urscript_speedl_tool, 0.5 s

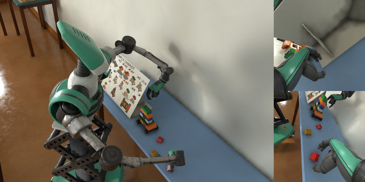R 219 1244 901, 0 100 -1, 6 1 100, 57, tips 15 11 124, 24 83 126, 7 83 125, -10 40 66, -22 39 60. L 144 1202 1436, -1 100 1, 88 0 48, 41, tips 15 -19 124, 24 -75 125, 6 -75 125, -10 -40 66, -21 -39 60. Base. Camera 1285, 2 63 78, 100 -3 0

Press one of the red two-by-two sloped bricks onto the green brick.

speedl(in_tool([-0.005, 0.006, 0.038, -0.01, 0.02, -0.02]), a=5) # right
rq_move(132) # right
set_thumb([0.000, 0.011, 0.000]) # right
set_index([-0.002, -0.010, -0.002]) # right
set_middle([-0.002, -0.010, 0.000]) # right
set_ring([0.000, 0.000, 0.000]) # right
set_little([0.000, 0.000, 0.000]) # right
speedl(in_tool([0.000, 0.000, 0.000, 0.00, 0.00, 0.00]), a=5) # left
rq_move(147) # left
set_thumb([0.000, 0.000, 0.000]) # left
set_index([0.000, 0.000, 0.000]) # left
set_middle([0.000, 0.000, 0.000]) # left
set_ring([0.000, 0.000, 0.000]) # left
set_little([0.000, 0.000, 0.000]) # left
set_base([0.000, 0.000, 0.000])
